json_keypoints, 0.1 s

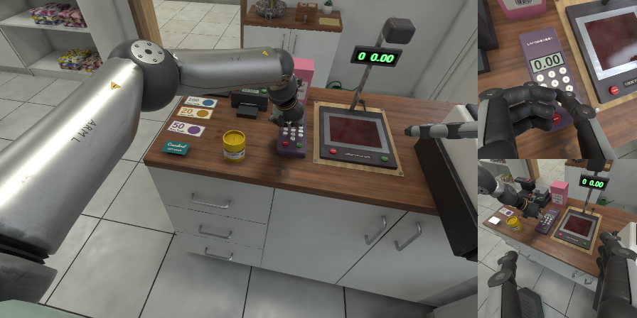R 517 -268 348, 71 36 -60, 47 -88 3, 126, tips 0 -75 145, 23 74 147, 0 74 147, -23 74 147. L 781 -26 90, 47 -23 -85, -37 -93 5, 0, tips 0 0 145, 23 -11 108, 0 -11 108, -23 -11 108. Camera 132 14 606, 66 14 -74, 21 -98 0
{"right": {"points": [430.8, -311.2, 420.2, 482.2, -203.4, 346.2, 550.9, -332.2, 350.4], "thumb": [0.0, -75.3, 145.1], "index": [23.0, 73.6, 146.7], "middle": [0.0, 73.6, 146.7], "ring": [-23.0, 73.6, 146.7]}, "left": {"points": [724.4, 1.5, 192.3, 776.8, -35.3, 90.3, 784.2, -16.8, 89.4], "thumb": [0.0, 0.0, 145.3], "index": [23.0, -11.1, 108.3], "middle": [0.0, -11.3, 108.2], "ring": [-23.0, -11.1, 108.3]}}

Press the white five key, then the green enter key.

{"right": {"points": [431.1, -311.2, 420.0, 482.5, -203.4, 346.0, 551.2, -332.2, 350.4]}, "left": {"points": [728.2, -0.1, 188.1, 780.5, -37.1, 86.2, 787.9, -18.5, 85.2], "thumb": [0.0, 0.5, 144.5], "index": [23.0, -11.5, 108.2], "middle": [0.0, -11.8, 108.8], "ring": [-23.0, -11.5, 108.2]}}
